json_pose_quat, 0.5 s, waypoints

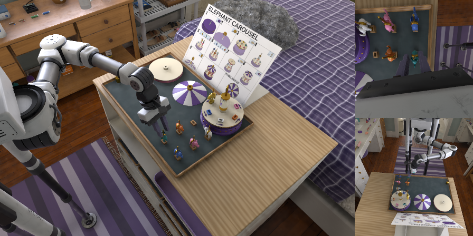R 600 -53 84, 11 -36 -93, -95 -31 0, 25. Base. Camera 364 -550 858, 32 53 -79, 86 -51 0
{"arm": {"position": [0.600, -0.053, 0.084], "rotation": [0.115, 0.793, -0.578, 0.154], "gripper": 0.025}, "base": [0.000, 0.000, 0.000]}

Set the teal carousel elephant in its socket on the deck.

{"arm": {"gripper": 0.000}, "base": [-0.001, 0.001, 0.000]}
